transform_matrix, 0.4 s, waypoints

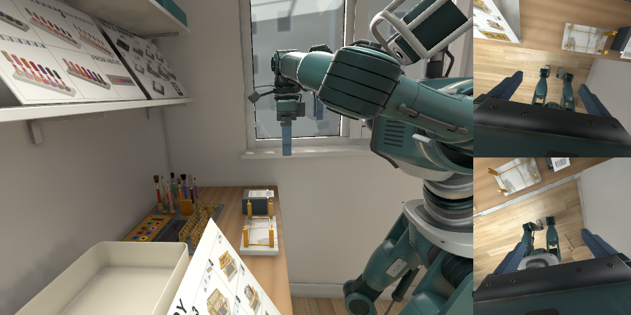R 297 -190 430, 0 0 -100, 0 -100 0, 110. L 402 112 379, 0 0 -100, 0 -100 0, 110. Base. Camera 386 770 517, 23 -94 -24, -97 -22 -6
right matrix: 1.000 0.000 0.000 0.297 0.000 -1.000 -0.001 -0.190 0.000 0.001 -1.000 0.430; gripper: 0.110
left matrix: 1.000 0.002 0.000 0.402 0.002 -1.000 -0.001 0.112 0.000 0.001 -1.000 0.379; gripper: 0.110
base: 0.000 0.000 0.000

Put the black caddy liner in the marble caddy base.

right matrix: 1.000 0.000 0.000 0.297 0.000 -1.000 0.000 -0.190 0.000 0.000 -1.000 0.430
left matrix: 1.000 0.002 0.001 0.402 0.002 -1.000 0.000 0.112 0.001 0.000 -1.000 0.379
base: -0.002 -0.035 0.124
